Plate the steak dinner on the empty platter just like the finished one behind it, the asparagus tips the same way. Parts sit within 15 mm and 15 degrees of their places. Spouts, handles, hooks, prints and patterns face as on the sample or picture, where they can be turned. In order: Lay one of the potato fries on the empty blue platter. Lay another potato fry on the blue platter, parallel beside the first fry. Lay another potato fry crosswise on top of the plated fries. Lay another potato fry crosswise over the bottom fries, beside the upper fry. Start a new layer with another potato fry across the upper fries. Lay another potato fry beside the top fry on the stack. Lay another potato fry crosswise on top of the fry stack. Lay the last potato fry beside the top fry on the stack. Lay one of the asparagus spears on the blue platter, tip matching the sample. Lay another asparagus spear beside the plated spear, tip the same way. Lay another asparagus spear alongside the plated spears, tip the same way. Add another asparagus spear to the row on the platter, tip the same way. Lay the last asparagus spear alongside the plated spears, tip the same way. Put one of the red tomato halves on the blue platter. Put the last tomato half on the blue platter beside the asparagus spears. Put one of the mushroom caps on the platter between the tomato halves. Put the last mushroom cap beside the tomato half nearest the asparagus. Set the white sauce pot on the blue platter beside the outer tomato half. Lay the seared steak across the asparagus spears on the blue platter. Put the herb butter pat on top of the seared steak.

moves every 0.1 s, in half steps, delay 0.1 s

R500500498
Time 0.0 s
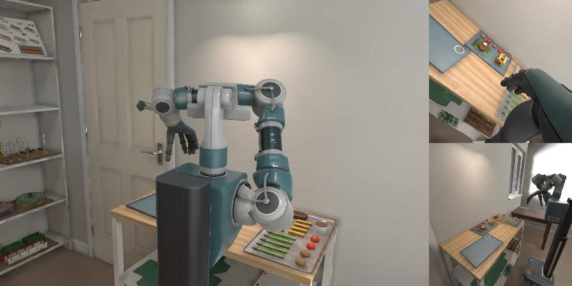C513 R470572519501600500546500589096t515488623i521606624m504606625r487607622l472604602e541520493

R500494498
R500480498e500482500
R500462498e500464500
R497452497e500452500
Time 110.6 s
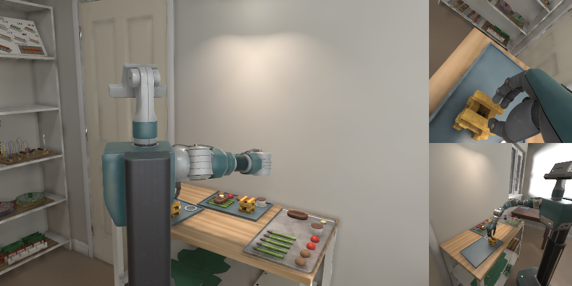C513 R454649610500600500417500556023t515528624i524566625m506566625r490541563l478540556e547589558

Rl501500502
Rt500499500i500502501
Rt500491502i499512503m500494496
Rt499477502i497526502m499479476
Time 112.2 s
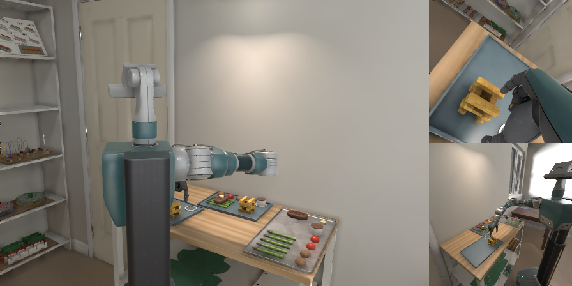C513 R464649606500600499421501561047t515504623i515589624m506543574r490540566l479539559e552588553

R609500456496530499500t501510485i501489485
R609500456494534499500t501511489i502490490
R601500458494534499500t501511496i502490496
R598500461496534499500t501511499i501490499
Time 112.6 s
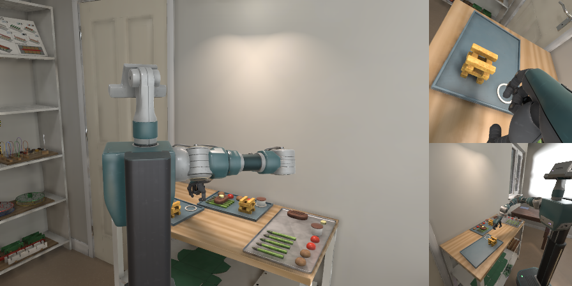C513 R485649598500600496436503577027t516518607i517575608m506543574r490540566l479539559e564581535

R592500462495534497500t501510500
R590500463493536497500i500495500
R588500463494536499500t500503500i500498500
R588500465496536499500t499494499i500496499m500501499r500500499e511466424
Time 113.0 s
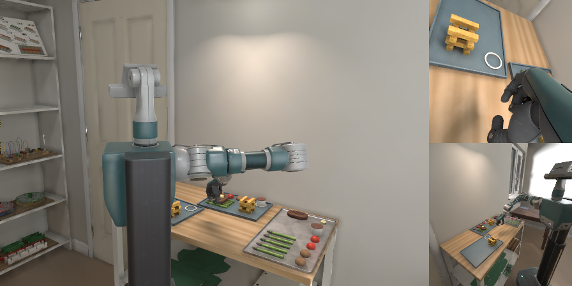C513 R504649591500600493456506590011t518529607i517567608m506543574r490540566l479539559e570572519

R586500466496534499500t499496500i500498500m500501500
R583500467496534499500t500501500i500498500
R585502466493534497500t501503500
R585500466493534497500t501504500
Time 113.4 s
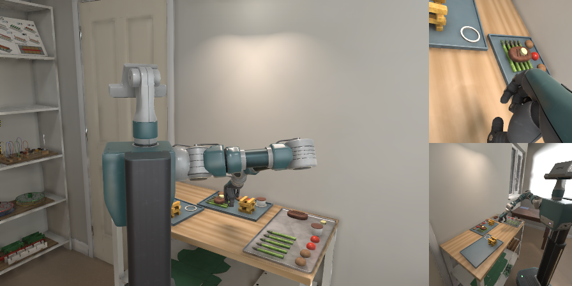C513 R522649584498599490479509597012t517527607i517565608m506544574r490540566l479539559e571565504

R586500466494536499500t500501499i500497499
R588500465496536499500t500501500i500499500
R590502465496534499500i500498499e492480446
R592502464496534499500t501503499i501496499m500500497r500501498l500500498
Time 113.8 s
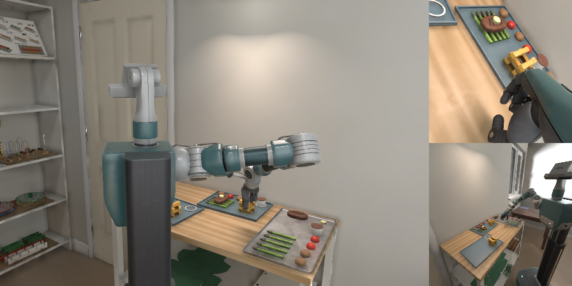C513 R540649577496599487504513599010t517529606i518563608m506544574r490540566l479539559e570559493

R594506464496534499500t500501500i500501500m500500501r500500501l500500501
R600512462495536497500i500501500r500500501l500500501
R602524462493536497500m500500502
R604536462494534499500e498498490
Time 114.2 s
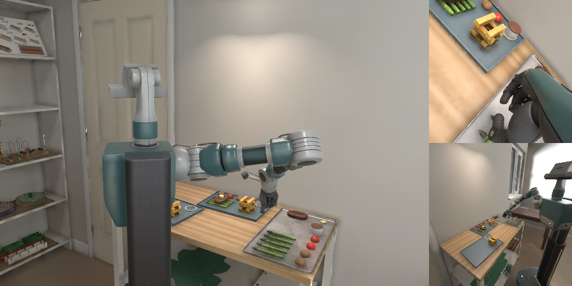C513 R560651570493599485527516595008t518531606i518564607m506544574r490540566l479539560e568555484

R593552466496528499500e503510503
R572564473498524499500e508522517
R543566484498518499500e511528522
R521556491498512499500
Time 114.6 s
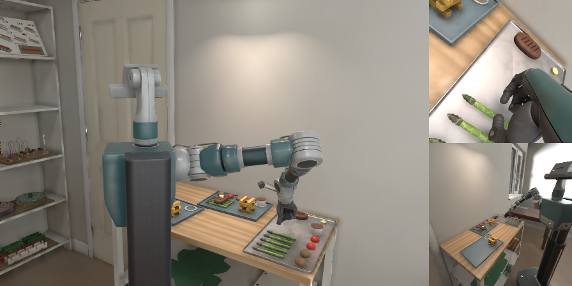C513 R577662563491598484545519587008t517530606i518564607m506544574r490540566l479539560e568556484

R504536499
R498516500500502498500
hold
R498500499
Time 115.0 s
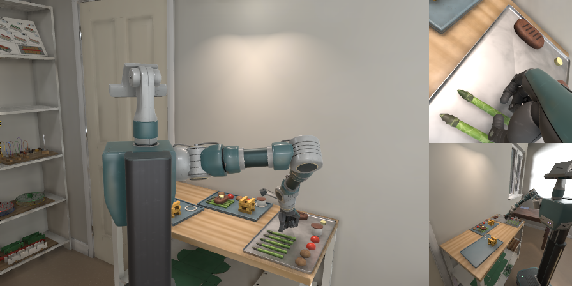C513 R579668563491598484548519585008t517530606i518564607m506544574r490540566l479539560e570561487

hold
hold
R494502499
R492506500
R492508500
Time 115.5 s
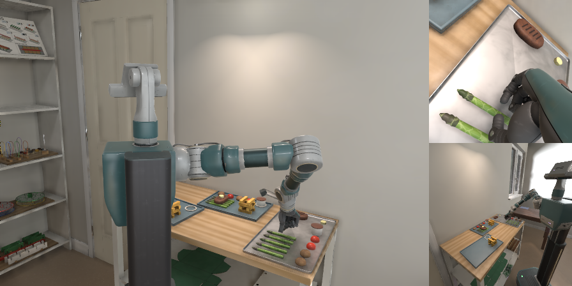C513 R579669562491598484548519585008t517530606i518564607m506544574r490540566l479539560e570561487

R494510499
R496512499
R496512501
R498512500
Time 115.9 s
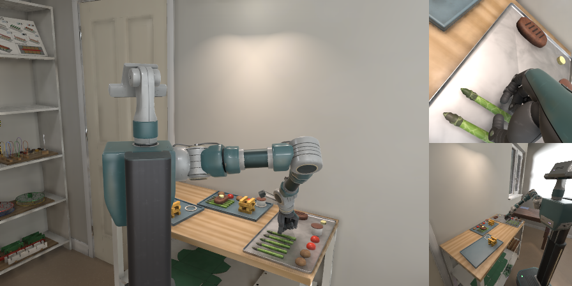C513 R578671562491598484548519585008t517530606i518564607m506544574r490540566l479539560e570562488

R498512499
R500512498
R500510500
R500510500
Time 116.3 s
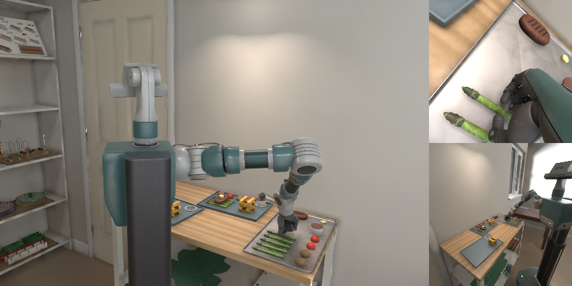C513 R578673562491598484548519585008t517530606i518564607m506544574r490540566l479539560e570563489

R498510500
R498500499
R498498499i499501502
hold
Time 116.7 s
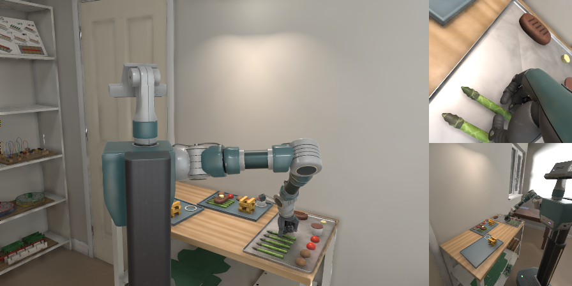C513 R578674563491598484548518586008t517530606i518563607m506543574r490540566l479539560e570564489

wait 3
Rt500501500i500500501
R498502499t500505500i500495500
hold
Ri501495500
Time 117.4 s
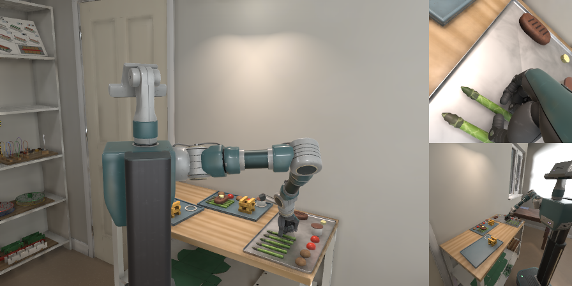C513 R578674563491598484548518586007t517532606i518562608m506543574r490540566l479539560e570563489

R496502501t500499500i500495500
Rt500499499i500499499r500500499l500500499
Rt501501498i501497498m500500497r500500497l500500497
R498492499t500503498i500499498l501500497
R496474499t500504499i500497500m500500497r500500497
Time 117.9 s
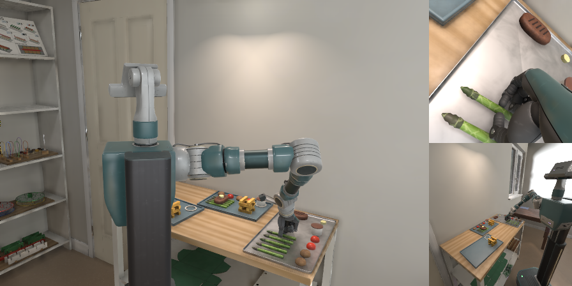C513 R578674563491598484548519586003t518533606i519558607m506543573r490540565l478539559e570564490

R488448503i500497499m500500497r500500497l501501498
R471422509498502500500m500500497l501500498
R445414519t501504498i501496498m500500497r500500497l500500498
R415420530499502502500m500500497r500500497l500500498
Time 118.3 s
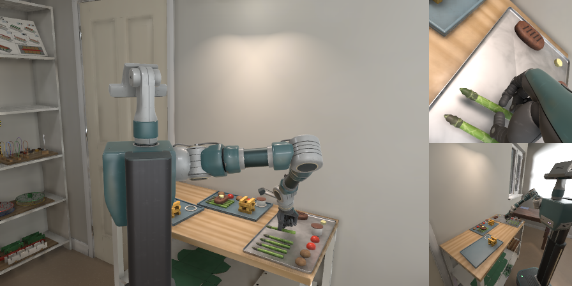C513 R577667563491598484549519585002t517534606i518558608m506544570r490540562l479540556e569559486

R390440540499502502500m500500497l500501498e504512509
R377458547497502503500r500501498e511526537
R372474550497502503500m500501498l500501499e513534565
R370484551497502503500e512538586
